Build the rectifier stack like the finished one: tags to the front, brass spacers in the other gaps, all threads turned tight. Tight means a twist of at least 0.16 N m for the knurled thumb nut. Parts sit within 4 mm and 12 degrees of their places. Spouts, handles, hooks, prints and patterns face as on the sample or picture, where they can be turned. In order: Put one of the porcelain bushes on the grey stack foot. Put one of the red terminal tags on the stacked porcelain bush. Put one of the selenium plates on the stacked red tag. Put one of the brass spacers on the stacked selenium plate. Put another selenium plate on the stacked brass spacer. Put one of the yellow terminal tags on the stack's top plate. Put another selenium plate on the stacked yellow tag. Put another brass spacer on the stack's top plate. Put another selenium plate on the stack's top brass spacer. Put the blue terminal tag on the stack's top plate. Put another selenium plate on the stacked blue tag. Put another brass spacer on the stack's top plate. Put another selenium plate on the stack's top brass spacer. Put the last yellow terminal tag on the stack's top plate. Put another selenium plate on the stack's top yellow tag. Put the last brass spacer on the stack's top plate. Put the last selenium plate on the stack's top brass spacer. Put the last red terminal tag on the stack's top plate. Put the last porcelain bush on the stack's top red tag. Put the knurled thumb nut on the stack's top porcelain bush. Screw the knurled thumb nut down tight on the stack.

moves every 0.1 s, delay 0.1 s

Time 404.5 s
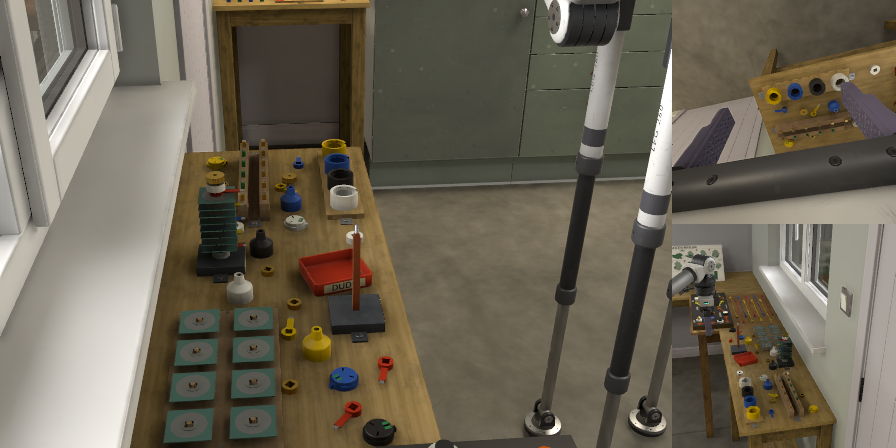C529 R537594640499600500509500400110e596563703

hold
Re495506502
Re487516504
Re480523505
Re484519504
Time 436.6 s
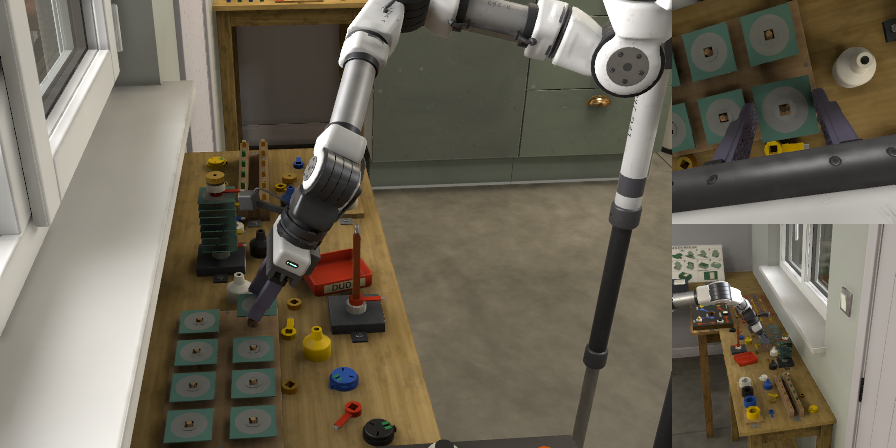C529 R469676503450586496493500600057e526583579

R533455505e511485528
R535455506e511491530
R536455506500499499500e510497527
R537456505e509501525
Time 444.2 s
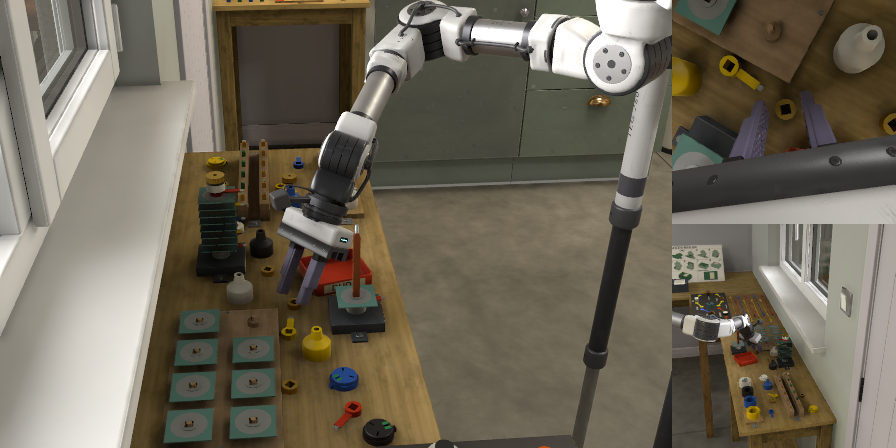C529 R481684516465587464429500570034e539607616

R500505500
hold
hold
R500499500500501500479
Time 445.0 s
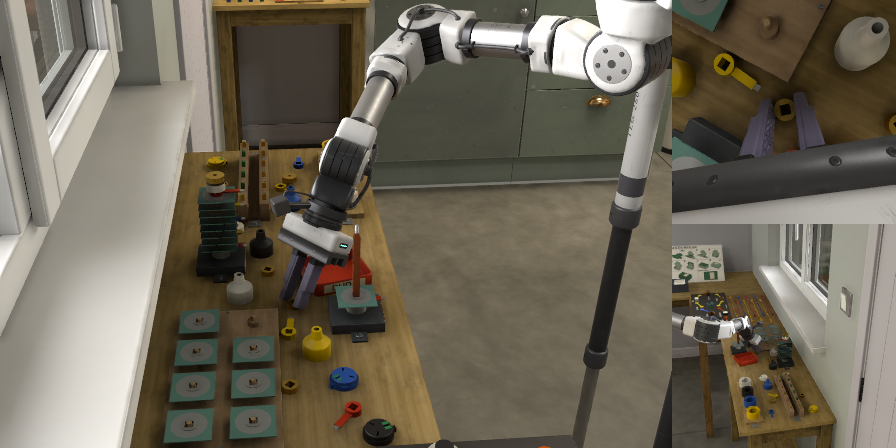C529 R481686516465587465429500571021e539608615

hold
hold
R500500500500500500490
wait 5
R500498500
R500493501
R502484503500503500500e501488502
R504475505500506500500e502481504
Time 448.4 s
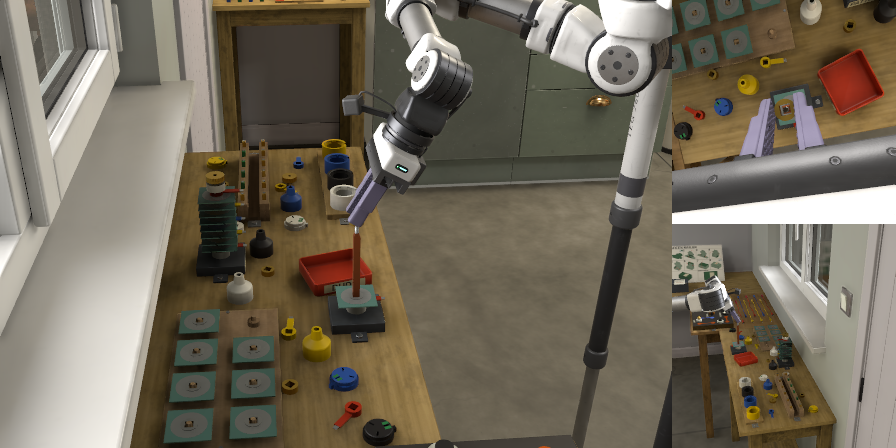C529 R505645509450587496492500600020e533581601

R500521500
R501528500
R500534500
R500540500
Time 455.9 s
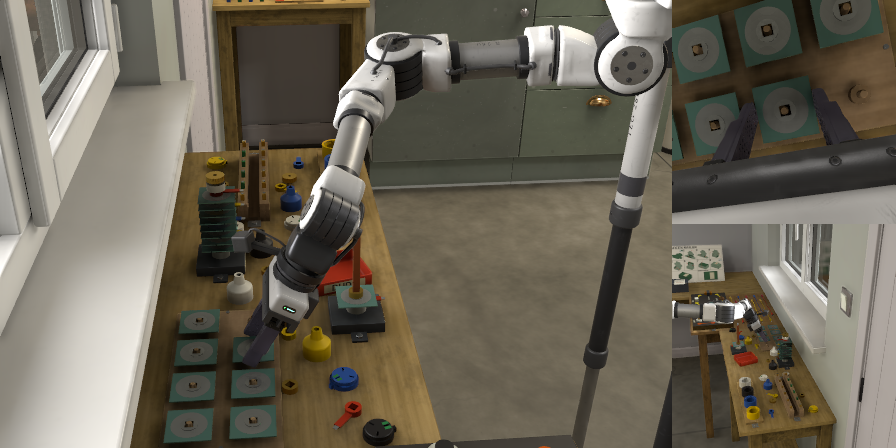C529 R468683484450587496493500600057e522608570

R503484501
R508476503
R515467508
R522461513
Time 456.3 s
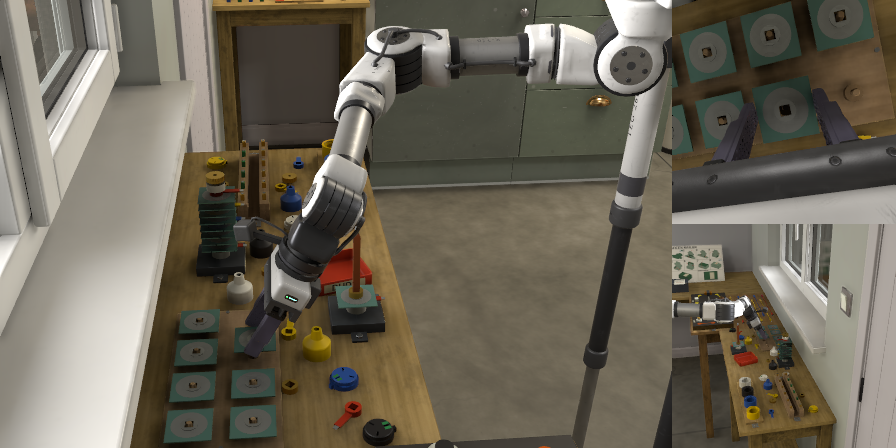C529 R469678485450587496493500600057e522605572

R527458518e505469526
R530458521e507469528
R531459523
R531458523
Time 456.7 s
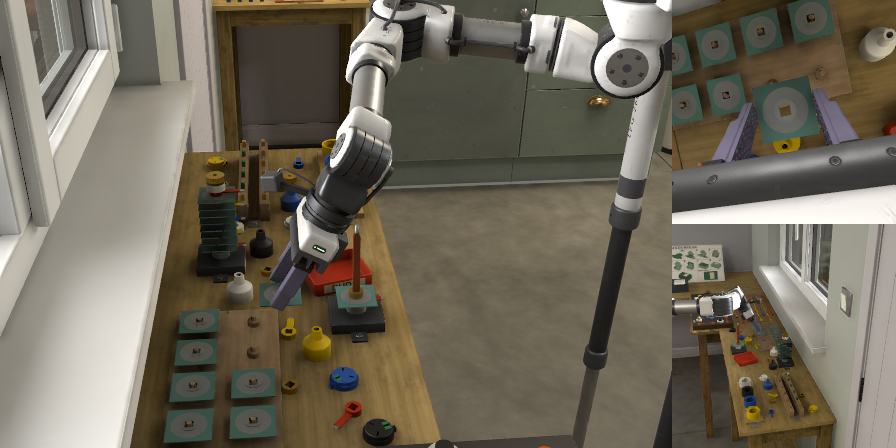C529 R479662491450586496492500600057e524595582

R531459523
R531461522
R530470521
R529482520
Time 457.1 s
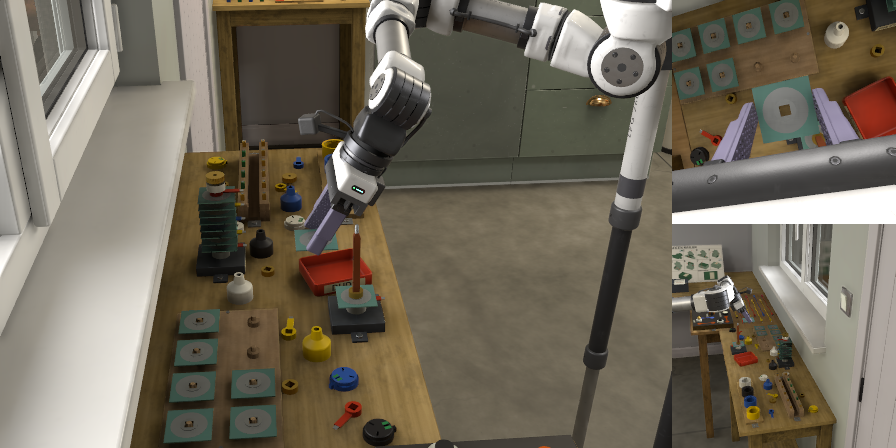C529 R492645500450587496492500600057e529584592

R526496518
R522506515
R515509510500500500500
R509507506
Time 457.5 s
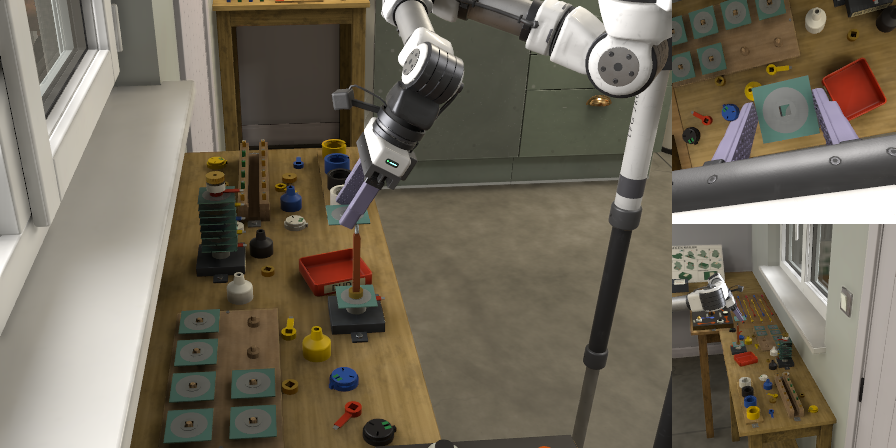C529 R502642507450587496492500600057e533581600

R504504503
R502502501
hold
hold
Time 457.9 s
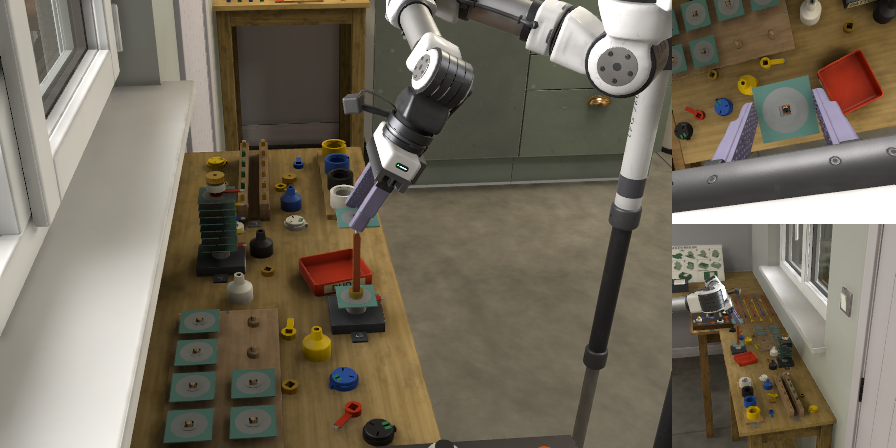C529 R505644509450587496492500600057e533582601

R500501500
R500503499
R500508499
R500512499500499500500
R500515499
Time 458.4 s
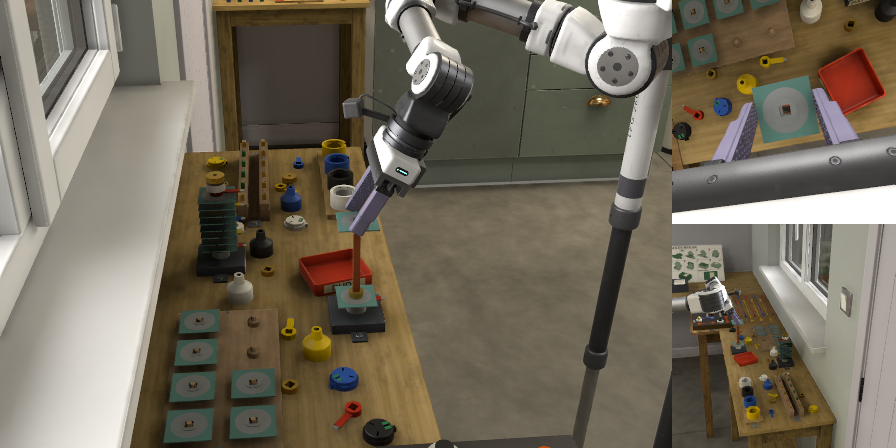C529 R505646509450587496492500600057e533582601

R500519500
R500525500
R499531500
R499536500
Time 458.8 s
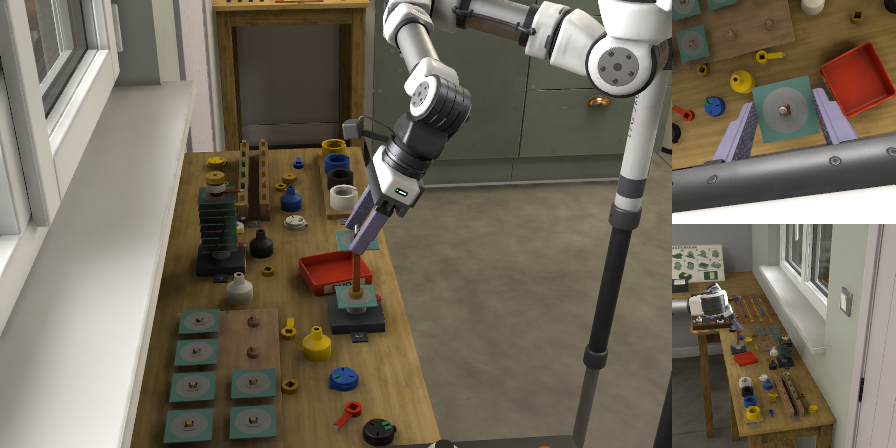C529 R505654508450587496491500600057e532586601

R500540500
R500538500
R500532500
R500521500
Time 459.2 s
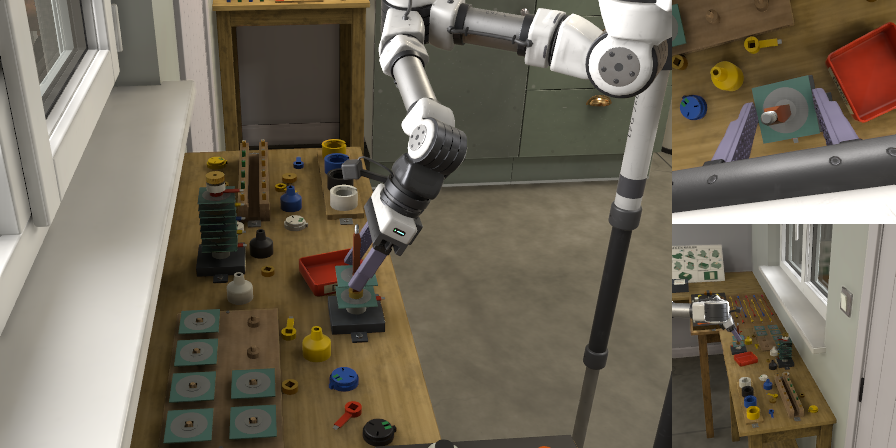C529 R504670508450587496492500600057e530595599

R500512500
R500505500
hold
hold
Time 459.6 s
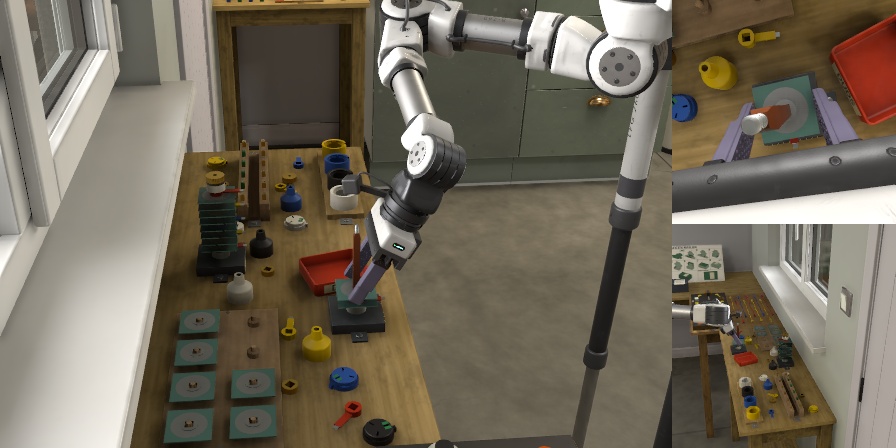C529 R504674508450586496492500600057e529599598

R500501501500500500511
hold
hold
R500501500
hold
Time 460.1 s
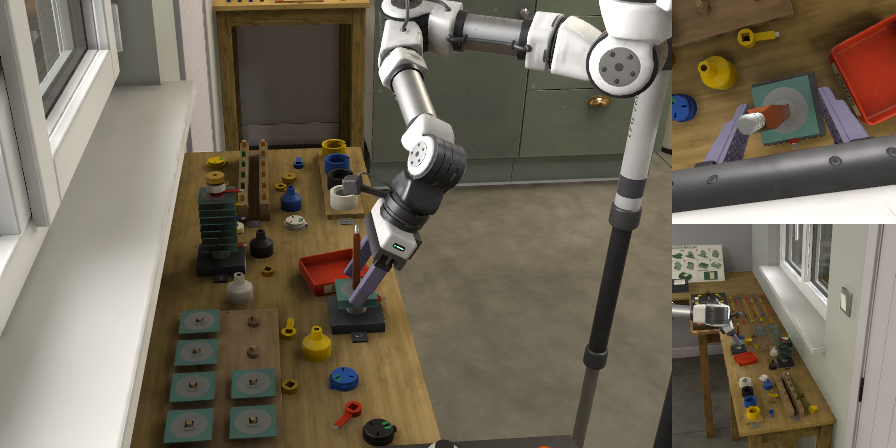C529 R504674509450586496491500600068e529599599

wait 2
R500493500
R500485500
R500472500
R499461500
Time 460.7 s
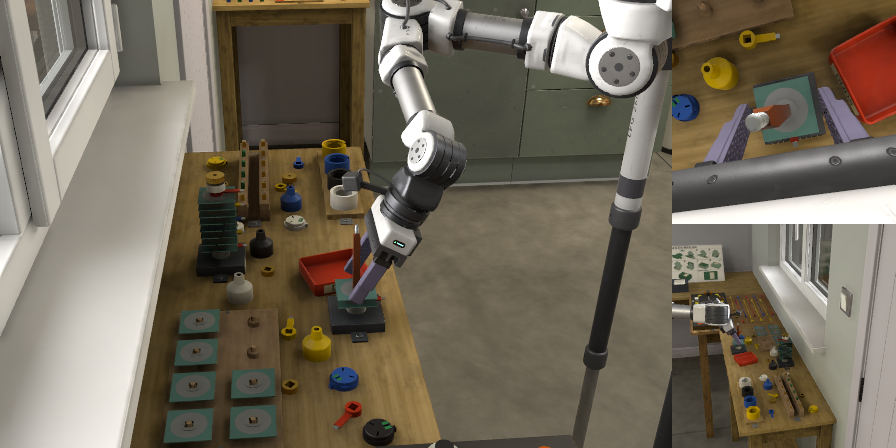C529 R505672509450586496492500600068e529598599

R496455498e504473501
R491456496500501500487e503473498
R479468491500502500500
R468483486500503499474
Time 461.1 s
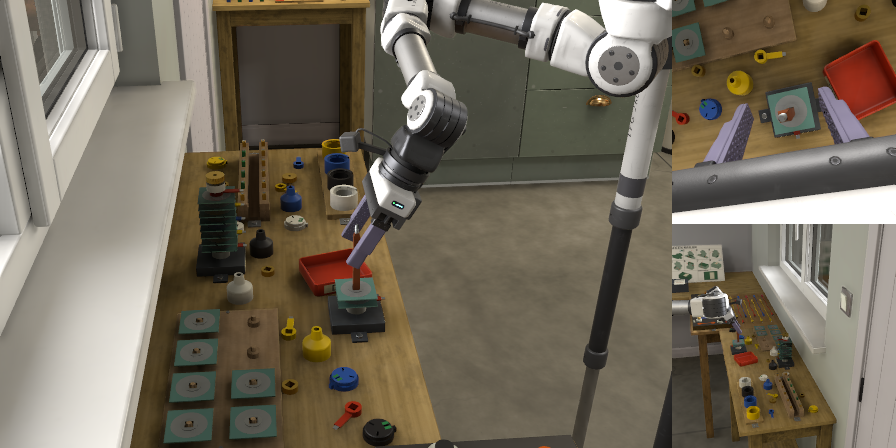C529 R503655508450586496492500600068e531588600

R458497481500504499500
R455506480500505500466
R460515482500505501500
R469524487500504501500
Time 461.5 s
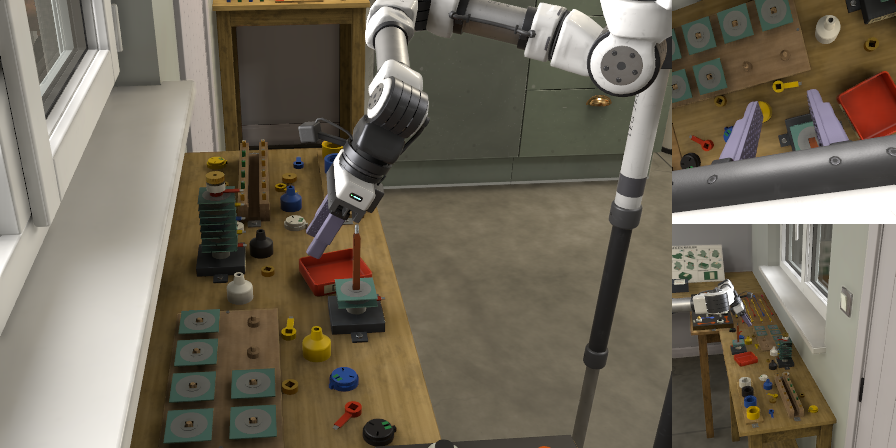C529 R488652501451587499497500600040e528588592

R482535492500503501500
R492542497500503500500
R498544499
R499540500500502501500
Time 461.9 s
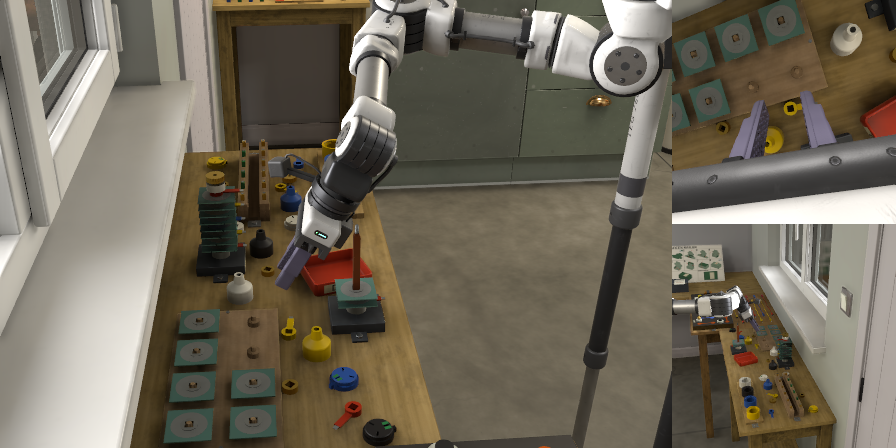C529 R479664498450587501502500600034e525595584

R501530500500501501500
R501519500
R500509500
R500503500
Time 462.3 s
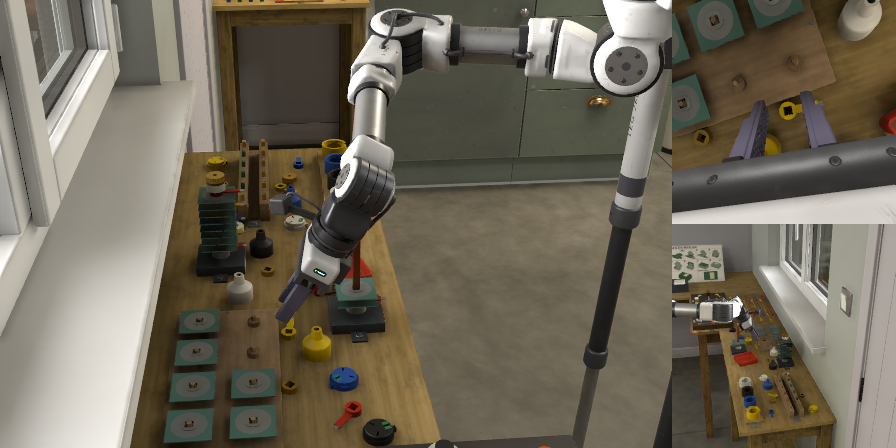C529 R479677498450587502504500600034e524602583

hold
hold
hold
R500503500
R500507500
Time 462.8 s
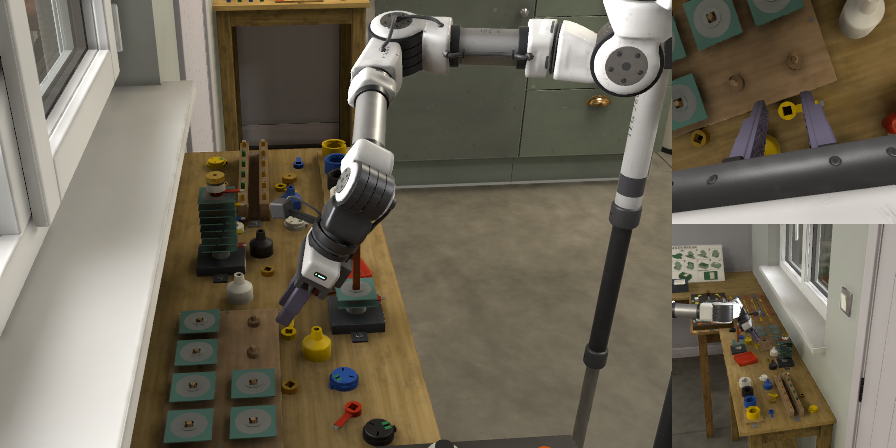C529 R479678498450586502504500600034e524603583

R500513500
R501516500
R501514500
R500509499
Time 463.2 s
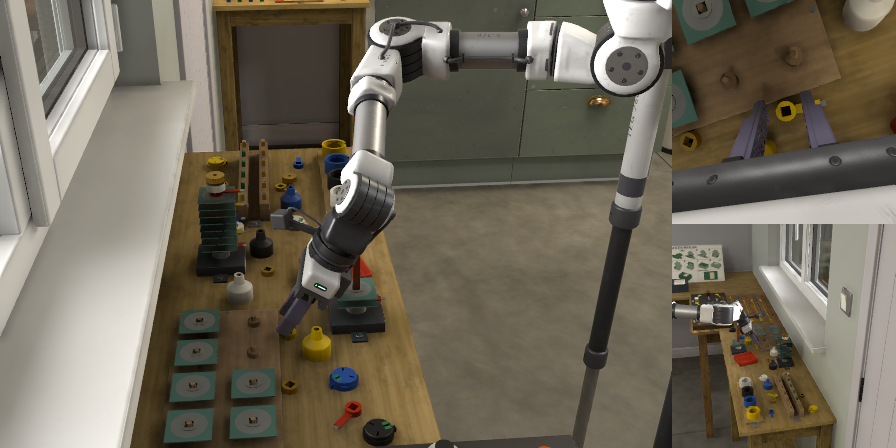C529 R479683498450587502504500600034e524605582

hold
hold
R500500500
R500500500500500500479
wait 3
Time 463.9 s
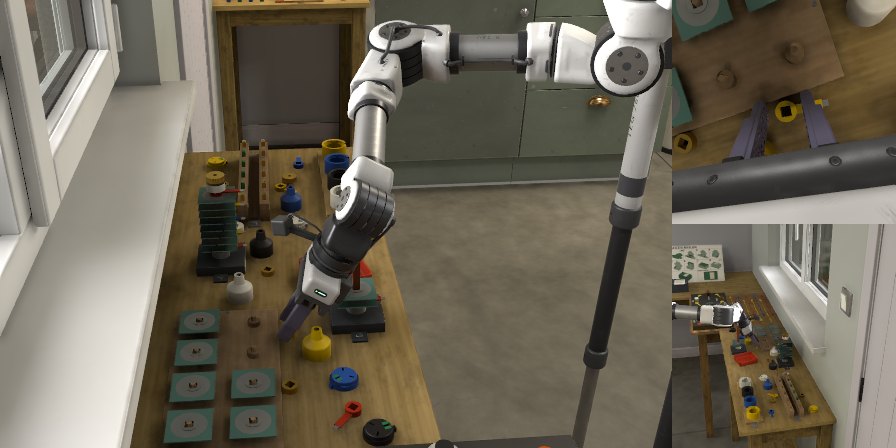C529 R479684497450586502504500600034e524607582

hold
hold
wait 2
R500497500500500500490
R500493500
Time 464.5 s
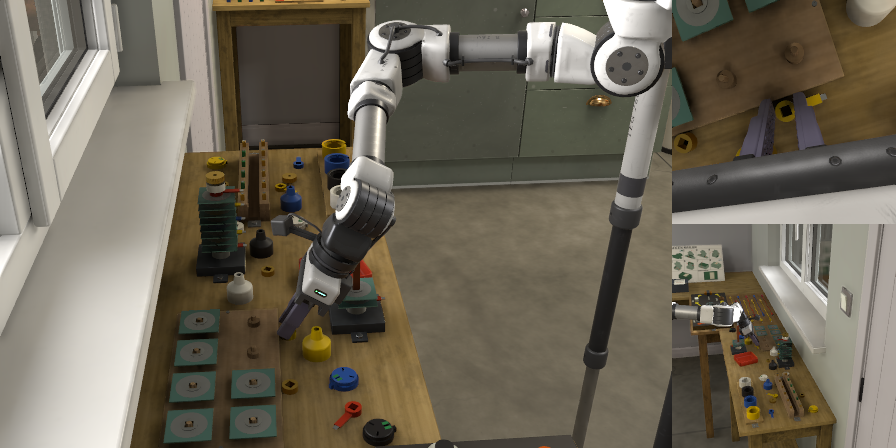C529 R479684497450586502504500600021e524607582

R500483500
R500473500
R500460501
R500453501500501500500e502470505
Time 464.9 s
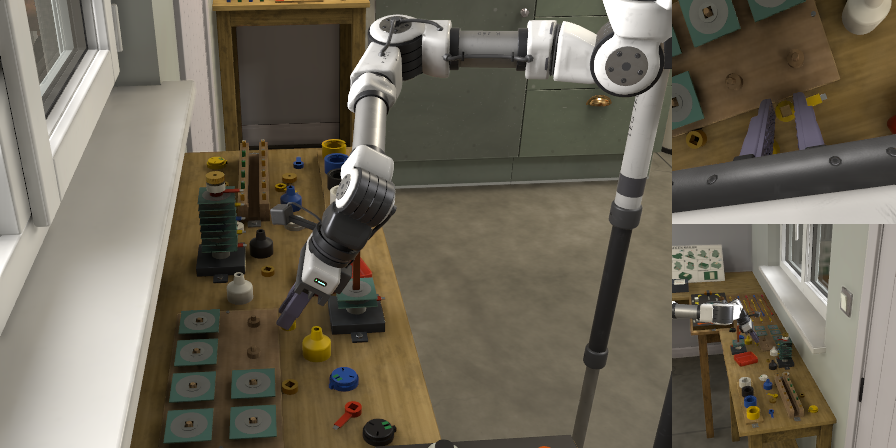C529 R479678497450586502504500600020e524604582

R500452501500504500500e502470503
R502459501500507500500
R504469502500511500500
R506479503500515500500
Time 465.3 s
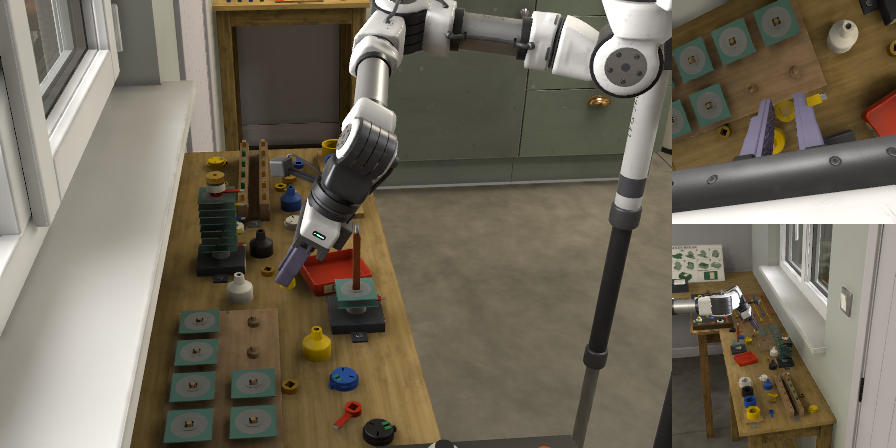C529 R480660498450586504509500600020e525593583

R507485504501519500500
R507487505501520500500
R508488505500520500500
R508487505500520500500
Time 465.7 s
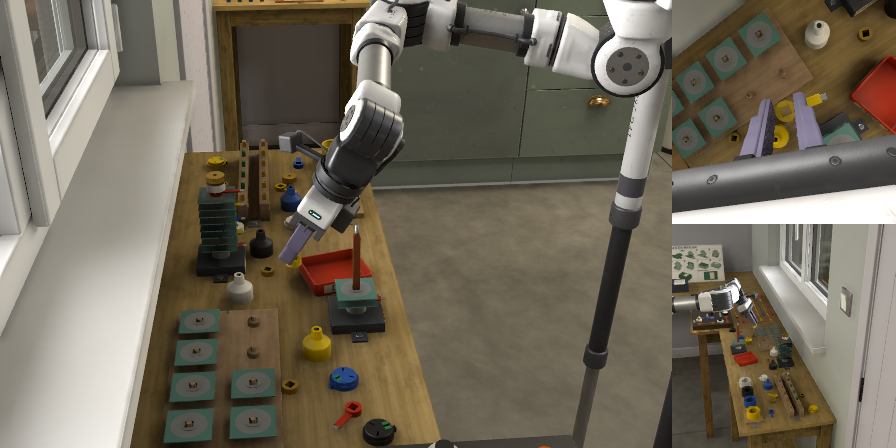C529 R483653499452586516532500595020e524590579

R508487504500520500500
R508488504501520500500
R508489505501520500500e500490486
R508488505500520500500e502481486
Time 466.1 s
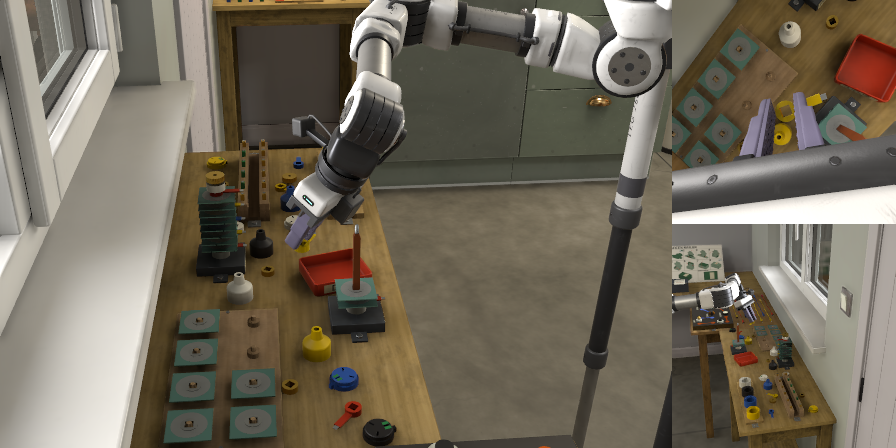C529 R486648501459587528557500582020e524588574

R508487505500520500500e504475487
R508487504500520500500e504478486
R509488504500520500500e503485489
R510489504500520500500e502491491
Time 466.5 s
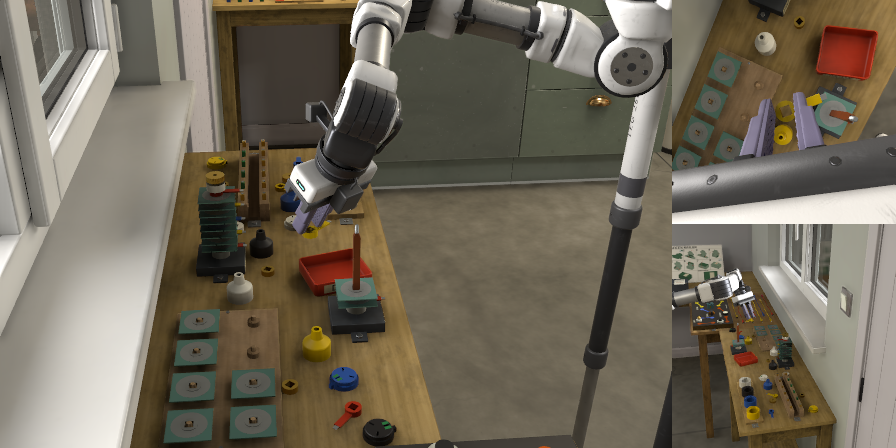C529 R489643503468586539577500564020e525580569

R513492506500520500500e503489494
R516496508501520500500e504487495
R521500510500520500500e503490499
R525503510500520499500e501497503
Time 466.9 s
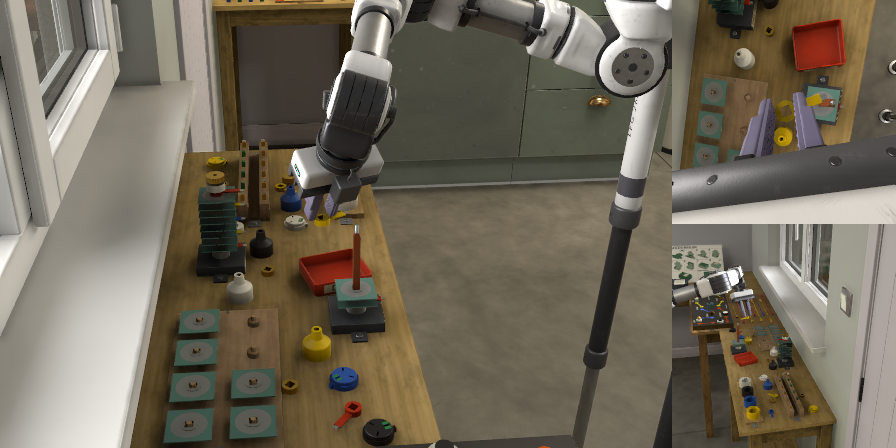C529 R494640505480586546592500540020e526575566

R525504511500518499500e502494505
R523504510500516500500e504488503
R517503508500512500500e504489502
R511502504500508500500
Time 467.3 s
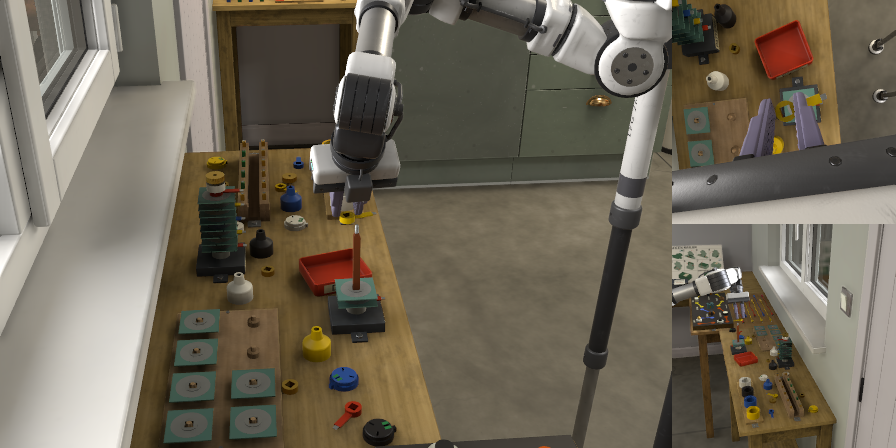C529 R504641509492587549599500516020e527572567

R505502502500504499500
hold
hold
hold
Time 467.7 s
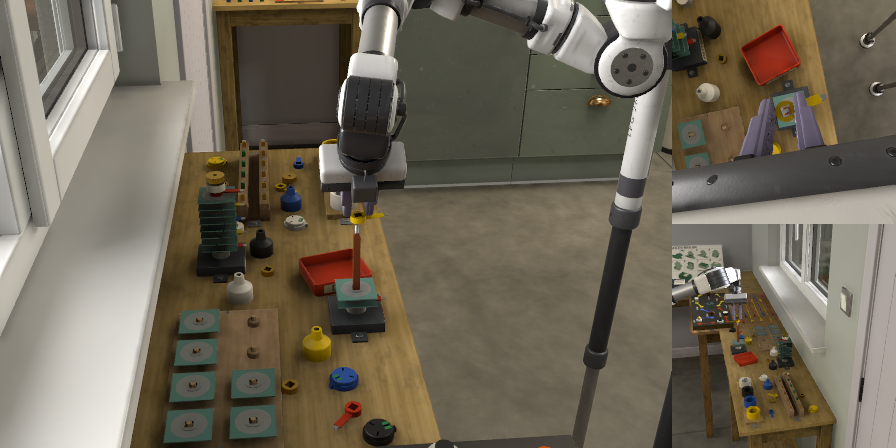C529 R507642510496587550600500508020e527571568

R500500500500502500500
R500502500500505500500
R500504500500508500500
R499506500500509500500e503491492
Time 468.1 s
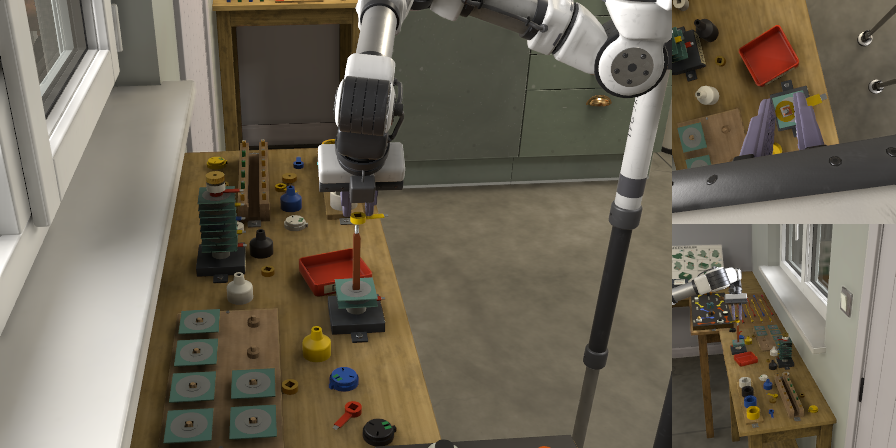C529 R507642510499587550600500504020e527571568

R500509500500508500500e507480486
R500511500500507501500e509476483
R500516499e506486486
R499520500e502496489
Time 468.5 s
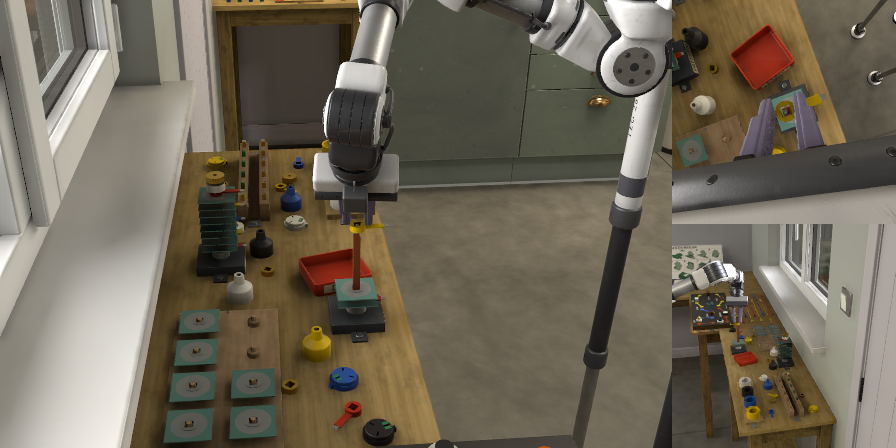C529 R507646510504586550600500493020e529566563

R499526500e499503489
R500531500e499504487
R500535500500500500500e499505484
R500536500e499506483
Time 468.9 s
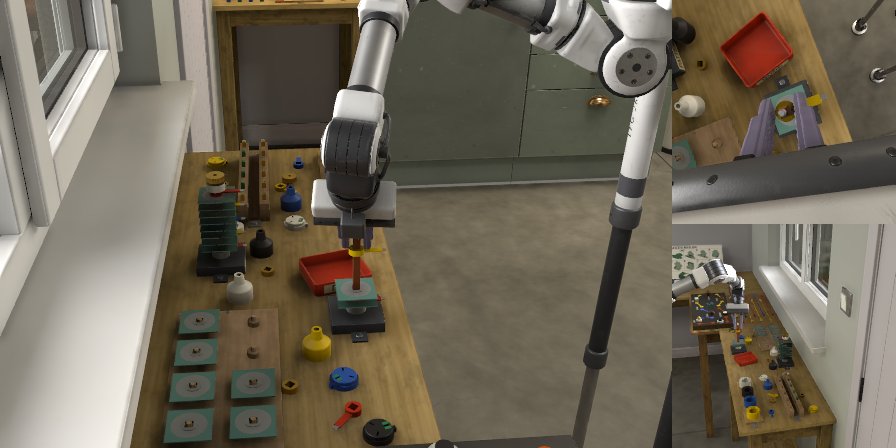C529 R506657510504587550600500492020e530565559

R500532500e498507485
R500526500e498507488
R500516499e499504492
R500509499e500502495
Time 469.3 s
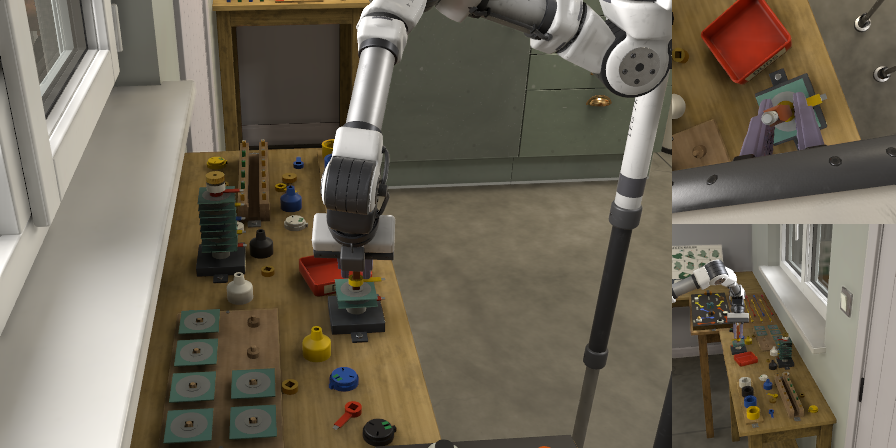C529 R506669510504587550600500492020e529568553

hold
R500501500
hold
hold
R500501500500500500512
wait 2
